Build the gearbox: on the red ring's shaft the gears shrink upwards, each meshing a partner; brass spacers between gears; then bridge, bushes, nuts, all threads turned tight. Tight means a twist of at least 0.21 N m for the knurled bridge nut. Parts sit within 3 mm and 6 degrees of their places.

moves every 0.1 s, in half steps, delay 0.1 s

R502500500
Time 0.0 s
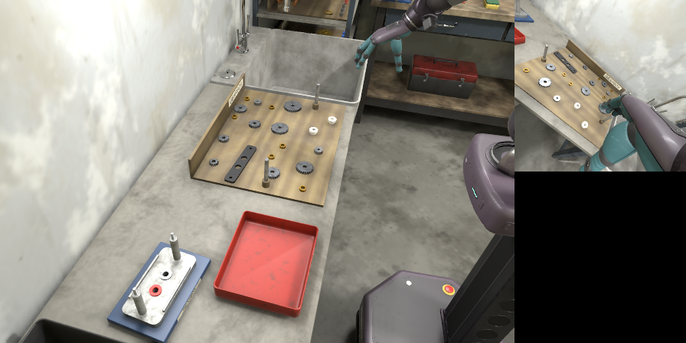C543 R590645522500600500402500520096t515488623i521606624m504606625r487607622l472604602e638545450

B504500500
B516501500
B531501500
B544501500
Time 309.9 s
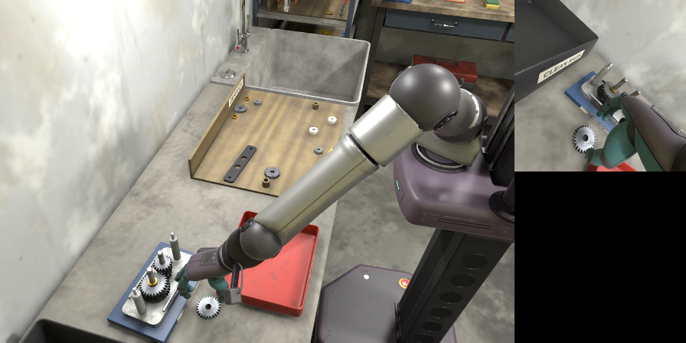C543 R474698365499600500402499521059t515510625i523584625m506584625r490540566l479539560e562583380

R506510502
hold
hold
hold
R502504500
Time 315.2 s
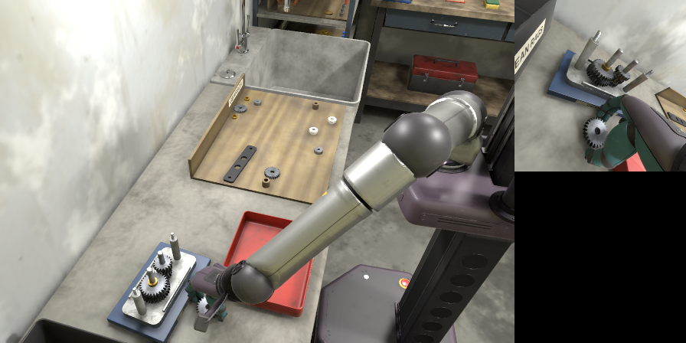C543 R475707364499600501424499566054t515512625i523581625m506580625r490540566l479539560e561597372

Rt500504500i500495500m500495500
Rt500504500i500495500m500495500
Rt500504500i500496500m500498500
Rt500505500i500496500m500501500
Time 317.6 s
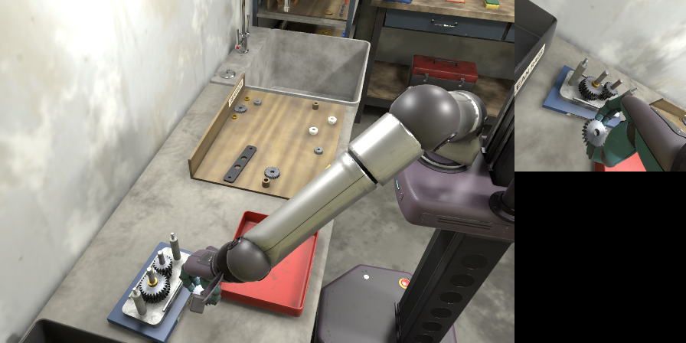C543 R470691366499600500418499557042t515516624i523573625m506573626r490543556l478542551e562585379

R455442521500456500500
R455444519500456500500
R455446519500456502500
R455448519500458502500
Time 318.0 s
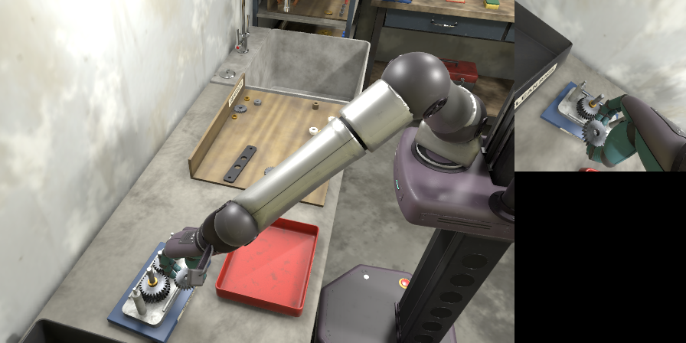C543 R462681369499600500405499532042t515516624i523573625m506573626r490543556l478542551e557577390

R455452521498458500500
R455452521498456500500
R453454521498456500500
R455456519500456500500
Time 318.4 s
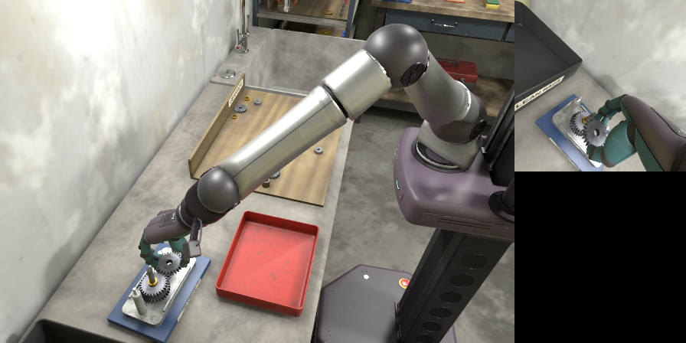C543 R453672372499600500400499506042t515516624i523573625m506573626r490543556l478542551e551574405

R455460519500458500500
R461472519500464502500
R467484516498474502500
R481494509498484502500
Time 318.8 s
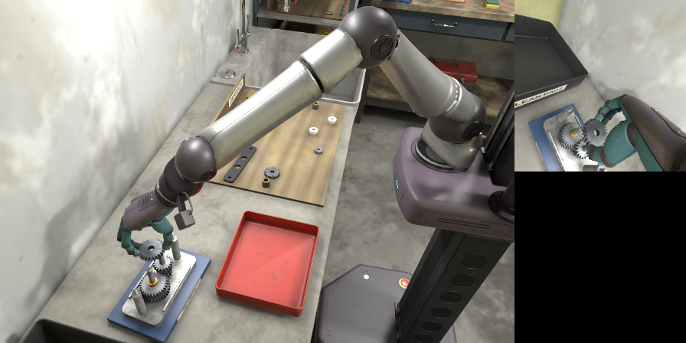C543 R445667376499600500402499481042t515516624i523573625m506573626r490543556l478542551e544576418

R492496505
hold
R504496502500500500500
hold
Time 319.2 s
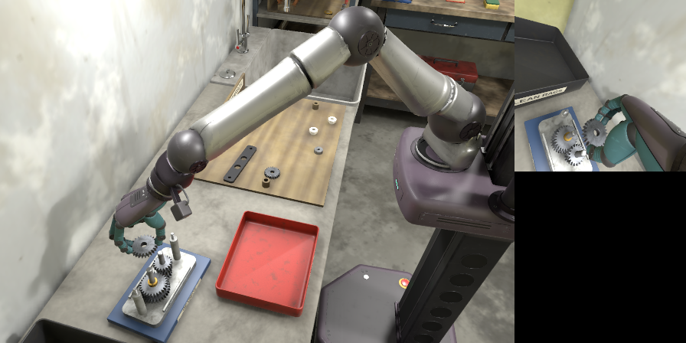C543 R443666376499600499403499476042t515516624i523573625m506573626r490543556l478542551e543577420

hold
R509518479
R513538459
R513544459
R507532480
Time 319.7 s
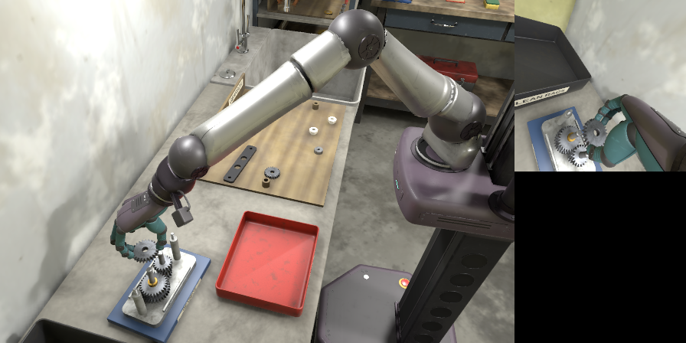C543 R444671372499600499403499476042t515516624i523573625m506573626r490543556l478542551e542579416

R504522498
R502518504
R502516504
R502514502
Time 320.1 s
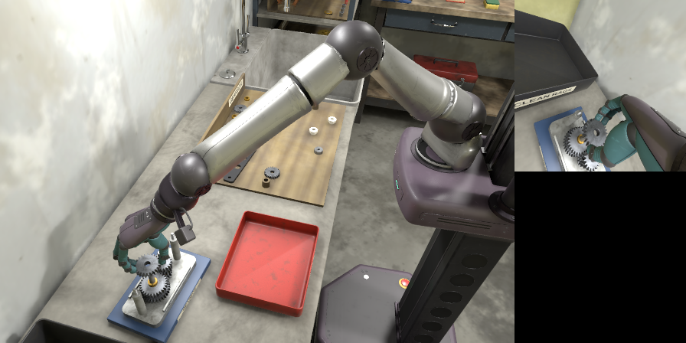C543 R445675370499600499403499476042t515516624i523573625m506573626r490543556l478542551e541581414

R502510502
R504512502
R504526502
R502540502
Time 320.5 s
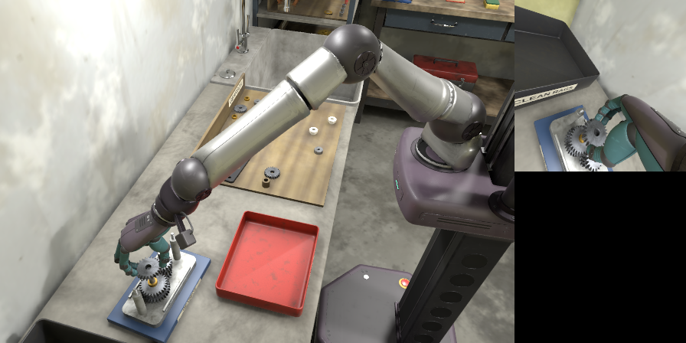C543 R445678371499600499403499476042t515516624i523573625m506573626r490543556l478542551e540582414

R502542502
R502534502
R502522502
R502516502
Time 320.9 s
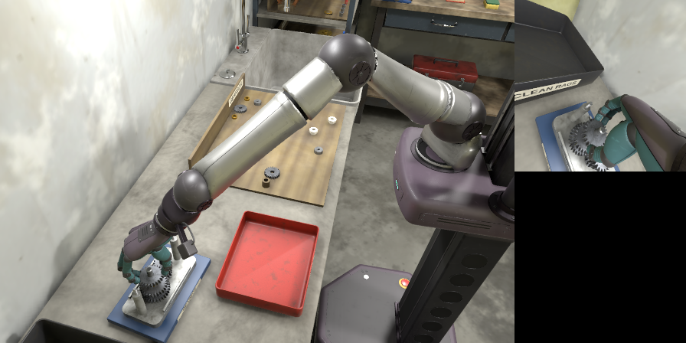C543 R444686370499600499403499476042t515516624i523573625m506573626r490543556l478542551e539586412

R502510502
hold
R504500502
hold
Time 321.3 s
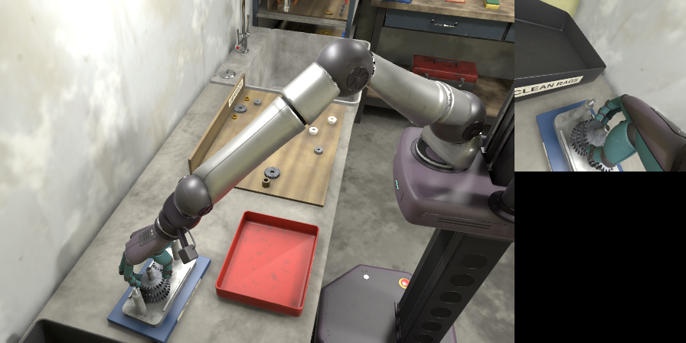C543 R444688370499600499403499476042t515516624i523573625m506573626r490543556l478542551e538587412

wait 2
Rt501513498i500494499m500493498
R502496502t500504500i500498500m500498500
Rt500499500i500501500m500501500
R502494502t500497500i500503500m500503500
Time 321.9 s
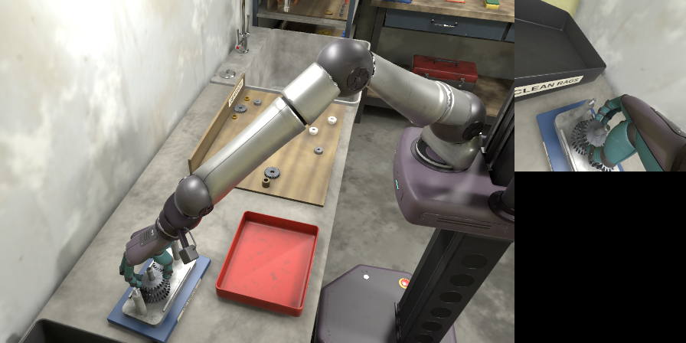C543 R445688371499600499403499476044t515515625i524574625m506573626r490543556l478542551e538587412

R502488502t500496500i500505500m500505500
R502480502t500495500i500506500m500508500r500500503l501498504
R502464502t500499500r500499503l500499503
R502448502m500503500r500498506l501498505
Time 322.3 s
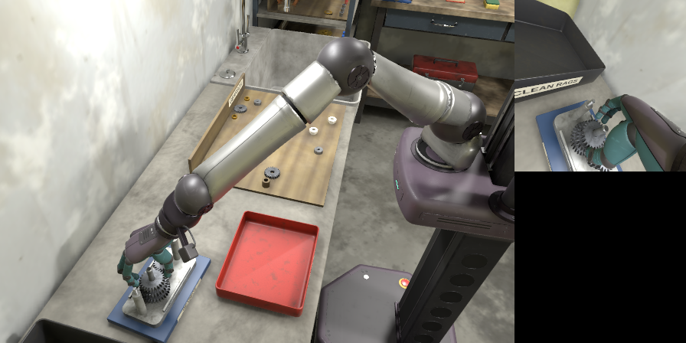C543 R444686371499600499403499476055t515510625i524580625m507580626r490542558l478541553e539585412

R502428502r500499503l500499503
R504420502l500500503
R504440502r500500502l500500503
Rl501500502
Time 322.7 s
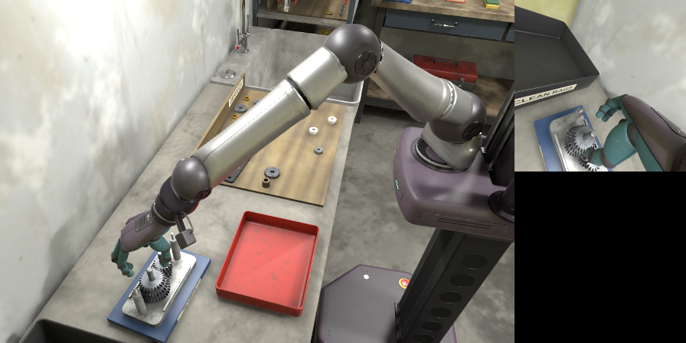C543 R444674371498600499403498476055t515512625i524581625m507582626r490541561l478540557e542579415

Rr500500502
Rr500500502l501500501
R502498502r500500502
hold
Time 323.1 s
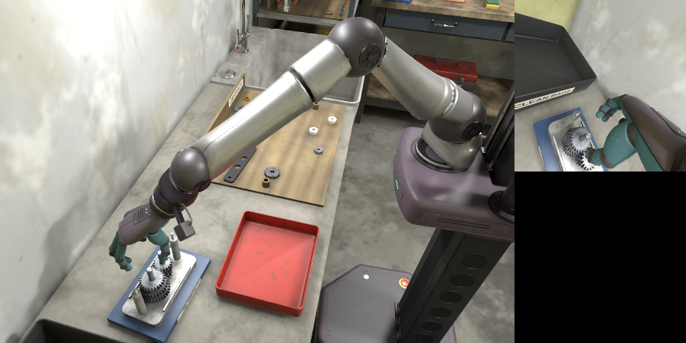C543 R445672371499600499403499476055t515512625i524581625m507582626r490541565l479539559e542579415

Rt500498500i499504501m499495498
Rt500491501i497512501m498481488
Rt500482500i495519500m499468471
Rt500480498i494519497m501470458r500499501
Rt500486498i494511497m502485466
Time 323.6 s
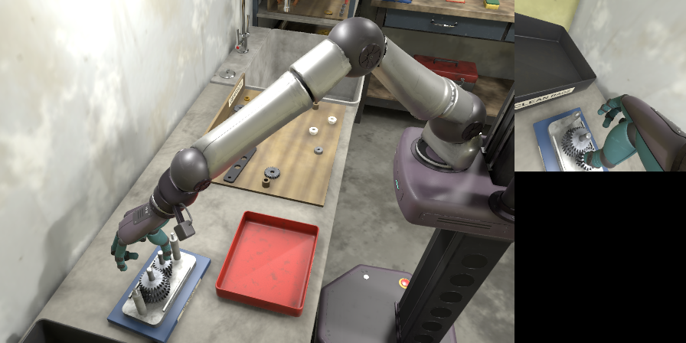C543 R445672371499600499403499476063t515498625i520599626m505553603r490541565l479539559e542579415

Rm501495481
Rm500499492
hold
hold
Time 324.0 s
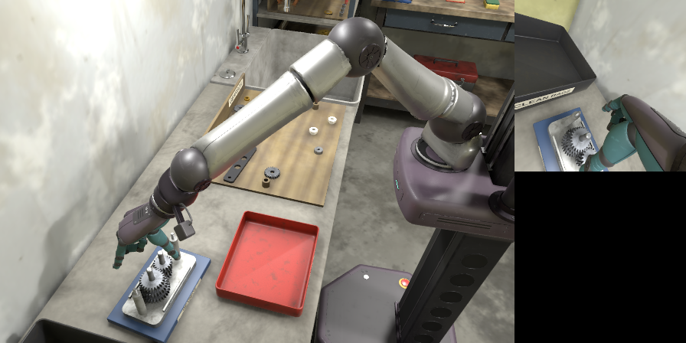C543 R445672371499600499403499476071t515488623i515604624m506544575r490540566l479539559e542579415

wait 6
R502496502t500502501i500499501
R505484510t500515501i500488501
R507472520t500516501
R513464541500504500500t500511500i500488495
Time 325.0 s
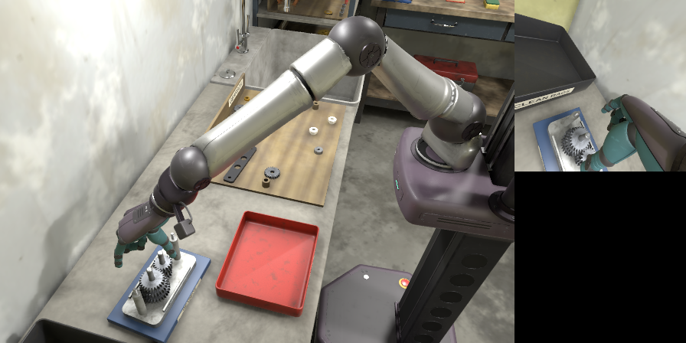C543 R445670372499600500403499476053t515501625i515593626m506544574r490540566l479539559e543578416

R516462561498510500500t500506495i500489487e520464533
R522466585498518500500t501510488i501488483e528456532
R527472602498526502500t500511483i501490488e536452530
R532478616498530502500t500509487i501490495e540454523
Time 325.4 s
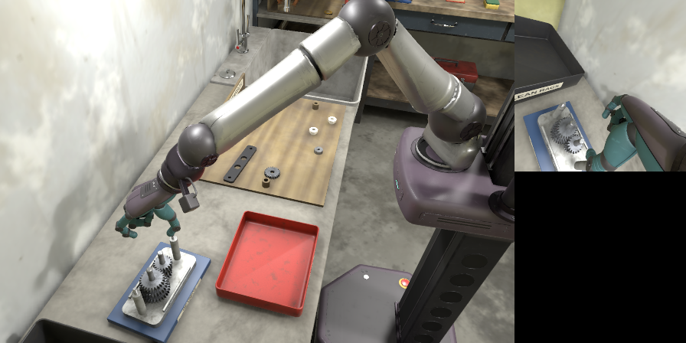C543 R448664385498600499401498486032t516513613i516577609m506544574r490540566l479539559e548570422

R532484624498532502500t500510493i500497499
R532488626496534502500t500505499i500499500
R532492626496534502500t500501499i500496499m500500499r500500499
R532494626498534500500t501500500i500497500m500499500r500501500
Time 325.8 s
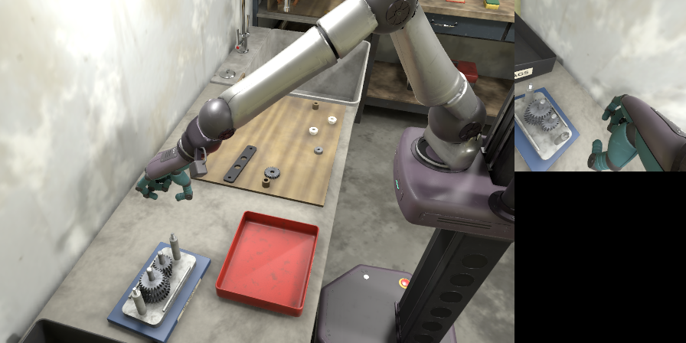C543 R453662408496600497400496507022t516521607i517572608m506544574r490540566l479539559e556562425

R532496628498534500500t501502499i500498500m500500501
R532498626498534502500t501503500
R532500626498532502500t500501499i501497499m500500499
R532502626496532502500t500501500i500499500m500500499
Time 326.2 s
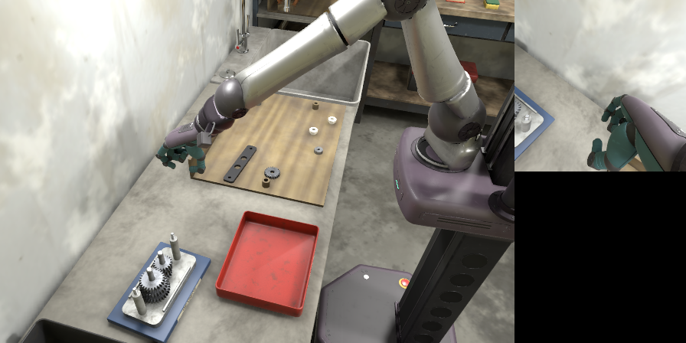C543 R459662430494600496404496528019t517523606i517570607m506543574r490541566l479539559e560558428

R532504628496534502500t500502499i500497499r500500499
R532504626496534502500t500501501i500501501r500499500
R532506626498534502500
R532506626498532502500m500500501
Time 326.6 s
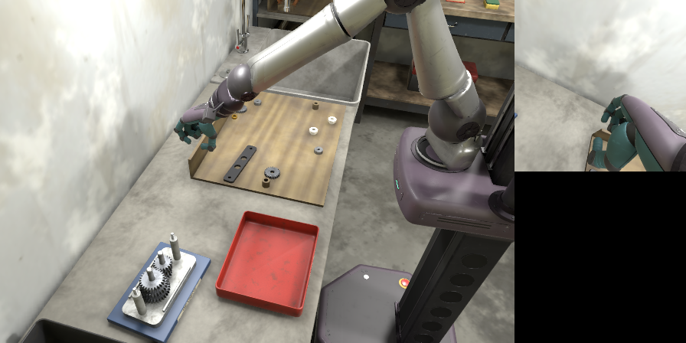C543 R464663453492600495412495548017t517524606i517569608m506543574r490540566l479539559e561557432

R532508626498532502500
R534508626498534500500
R532510624498534500500
R532510624496534502500
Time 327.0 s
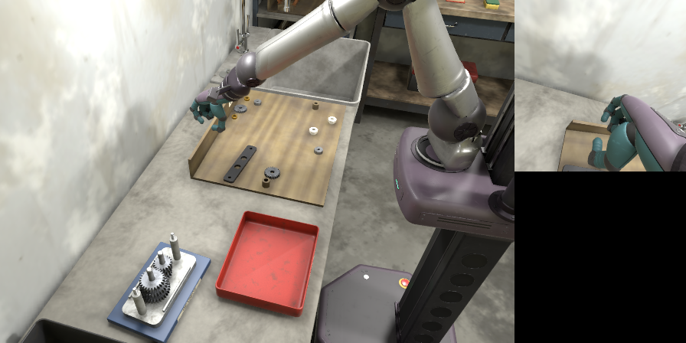C543 R469665476491599496424496565018t517524607i517569608m506543575r490540566l479539559e560558436

R532512624496532502500
R532512626498532502500
R534516626498534502500
R532516624498534502500
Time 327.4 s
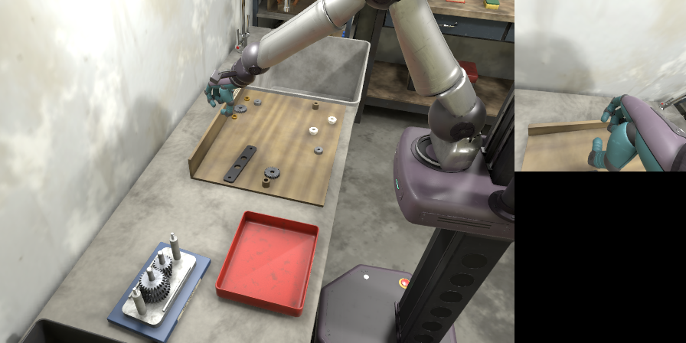C543 R475667499488599496439496579018t517524607i517569608m506543575r490540566l479539559e557561444

R532516622498534502500
R532516624498532502500e480528555
R532520624498532502500e480530559
R532522624498532502500
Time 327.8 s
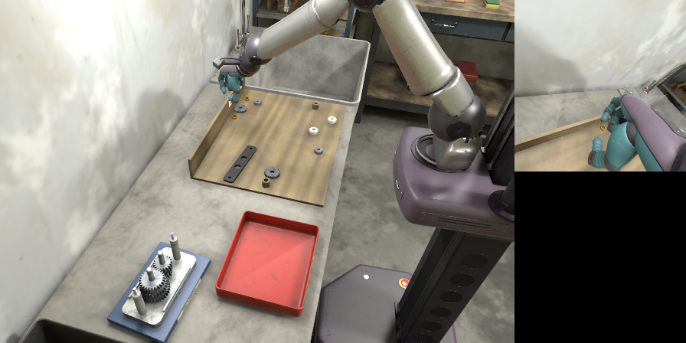C543 R480671522486599497457497590018t517524607i517569608m506543575r490540566l479539559e553566453

R532522622498534502500
R532524620498534502500
R532526620498532502500
R532530620496532504500
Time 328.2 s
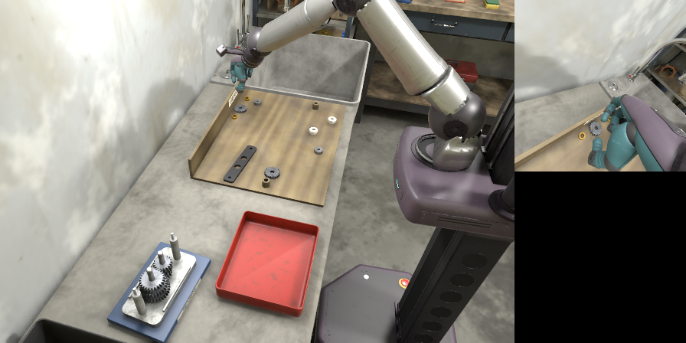C543 R485675544485599498477499597018t517524607i517569608m506543575r490540566l479539559e549574464

R532532616498532504500
R529536608498530502500
R524538597498526502500
R521540579
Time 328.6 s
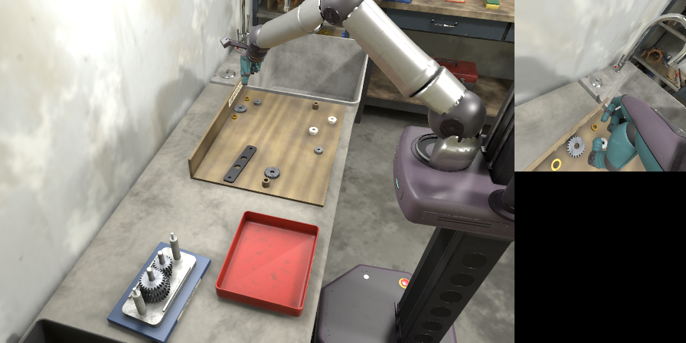C543 R490682564483599499495500600018t517524607i517569608m506543575r490540566l479539559e547585476

R518538563500508500500
R513536543
R508532526
R503522510
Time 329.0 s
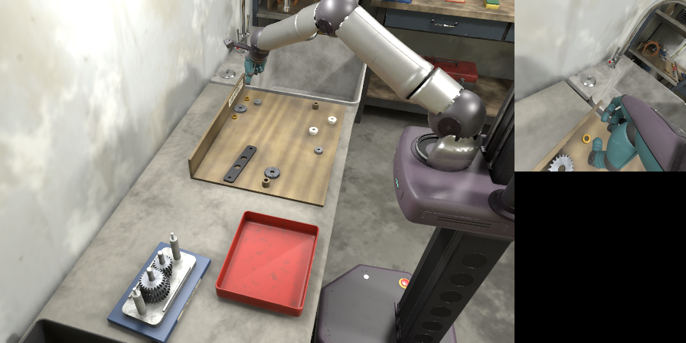C543 R492689574483599499499501600018t517524607i517569608m506543575r490540566l479539559e546593483

hold
hold
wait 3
R502498496
R502498494
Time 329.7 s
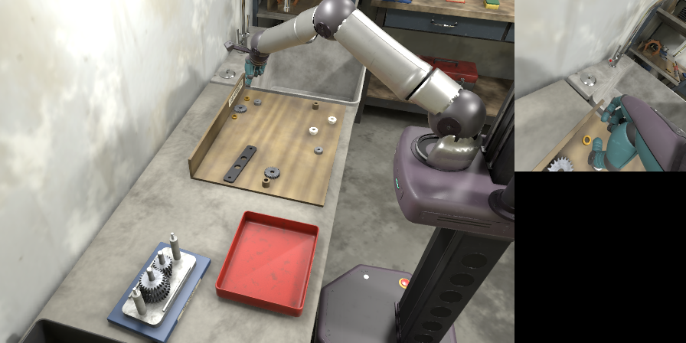C543 R492690574483599499499501600018t517524607i517569608m506543575r490540566l479539559e546594483

hold
hold
hold
R502524500
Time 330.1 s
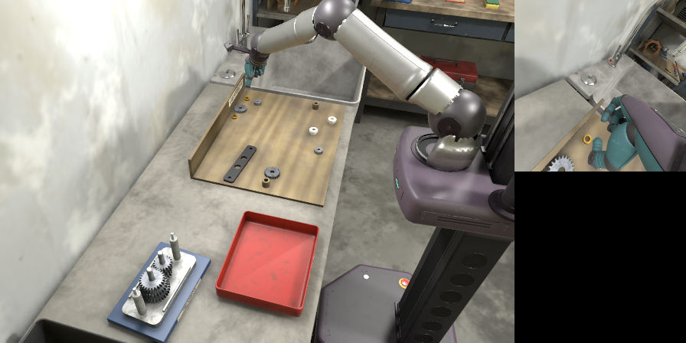C543 R492690574483599499499501600018t517524607i517569608m506543575r490540566l479539559e546594483

R500550500
R502568500
R502564498
R502554498
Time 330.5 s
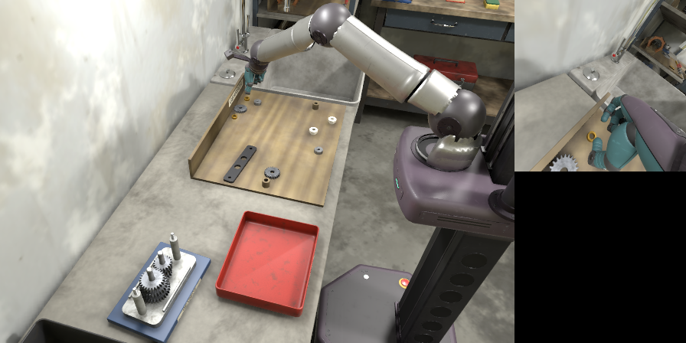C543 R492701574483599499499501600018t517524607i517569608m506543575r490540566l479539559e544601484

R502544498
R502534498
R502524498
R502516498
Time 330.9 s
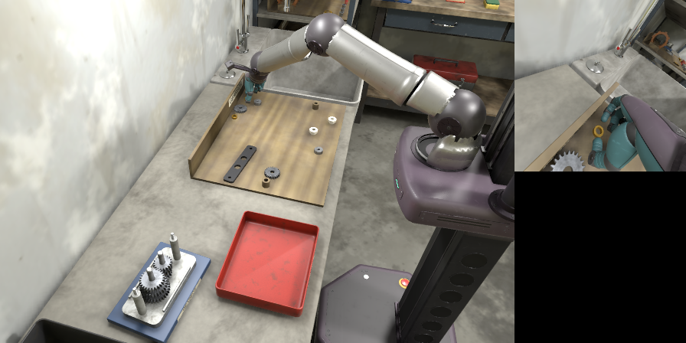C543 R492708574483599499499501600018t517524607i517569608m506543575r490540566l479539559e542606485

R502510498
hold
R500500500
hold
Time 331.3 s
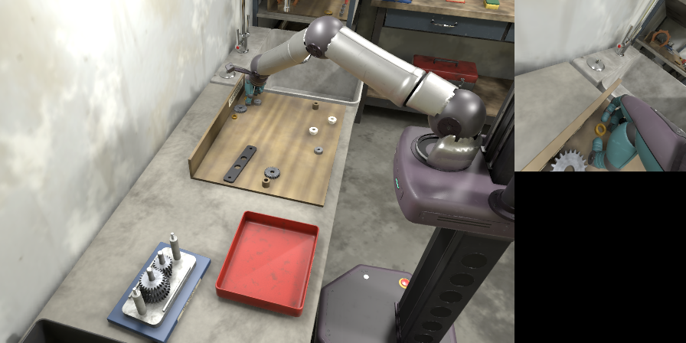C543 R492709574483599499499500600018t517524607i517569608m506543575r490540566l479539559e542607485

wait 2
Rt501505500i500495500
hold
Ri500495500
Rt500502500i501495500
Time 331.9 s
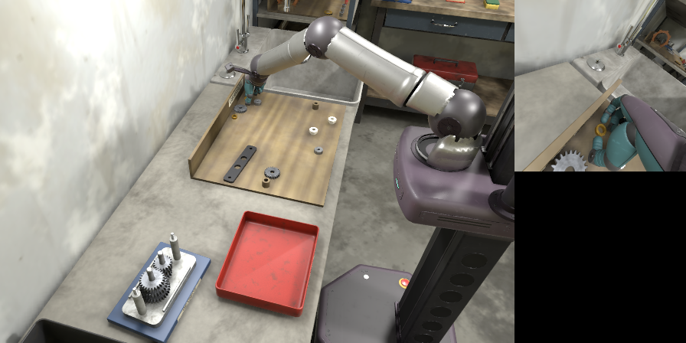C543 R492709574483599499499501600012t518528607i517565608m506543575r490540566l479539559e542607485

Rt500502500i501495500
Rt500502500i501495500
Rt500499499i500499499
Rt500502498i500498498m500500498r500501499l500500499
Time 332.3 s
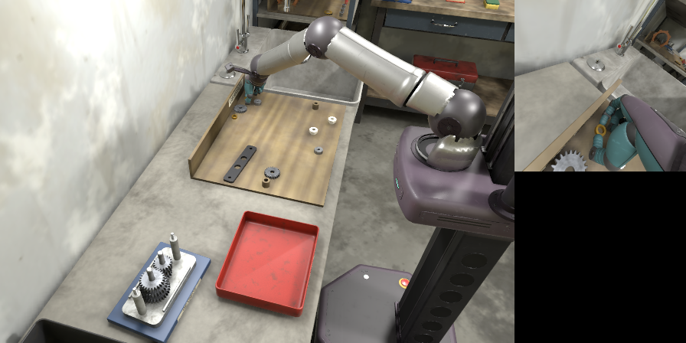C543 R492709574483599499499500600008t518529607i518561608m506543575r490540566l479539559e542607485

Rt500504498i500496498m500500497r500500497l500500497
Rm500500497
R502494498t500504499i501495499m500500497r500500497l501501497
R502488498t500502499i501496499m500500497r500500497
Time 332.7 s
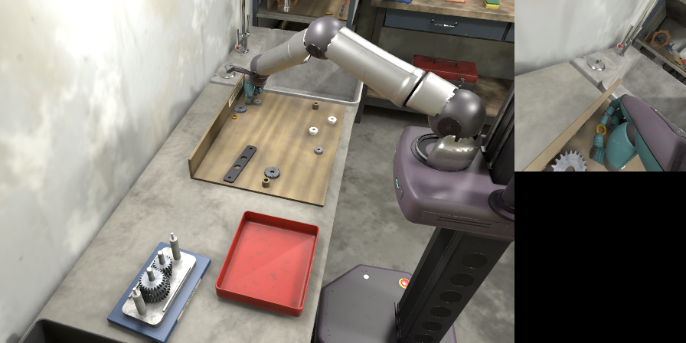C543 R492709574483599499499500600007t518531606i518561608m506543571r490540563l479540557e542607485

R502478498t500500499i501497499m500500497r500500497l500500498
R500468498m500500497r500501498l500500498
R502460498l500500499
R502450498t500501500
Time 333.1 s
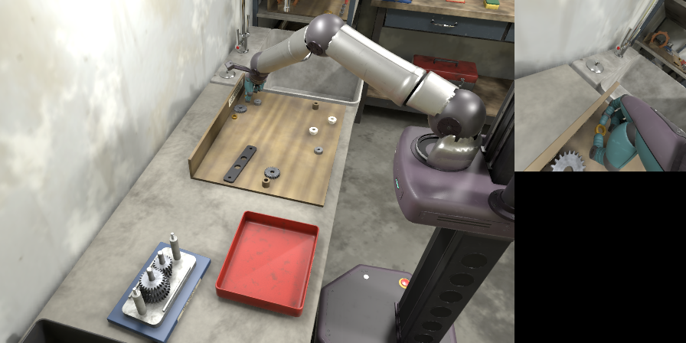C543 R492706574483599499499500600008t518530606i519561608m506543567r490540560l479540554e543604485

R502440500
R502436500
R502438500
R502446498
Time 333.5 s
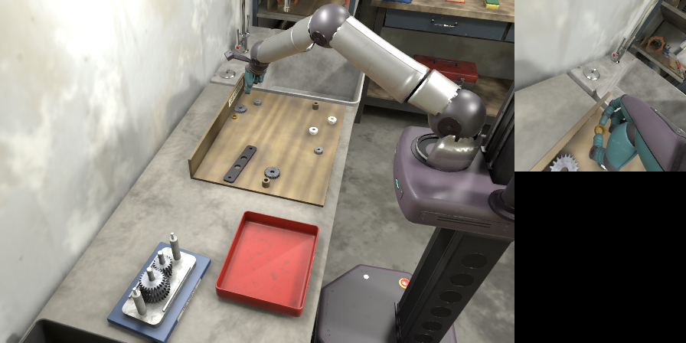C543 R492695574483599499499500600007t518530607i519561608m506543567r490541560l479540554e545597483

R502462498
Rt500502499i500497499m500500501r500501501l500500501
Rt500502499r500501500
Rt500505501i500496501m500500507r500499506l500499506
